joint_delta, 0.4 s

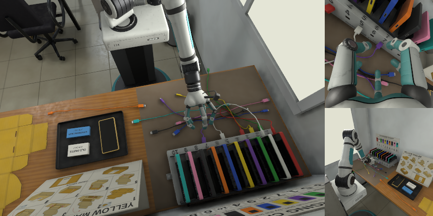R joints -35 33 122 -133 36 -91, 616 263 896, 82 6 -58, -13 -95 -28, 77, tips 0 -42 147, 40 -13 147, 24 34 146, -36 43 146, -56 -16 145. Torso joints 654. Base. Camera 803 66 1599, -38 6 -92, 20 98 -2

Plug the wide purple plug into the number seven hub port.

R497483508515495486491t500500501i500500500m501501500r511490501l515503502 B500500500
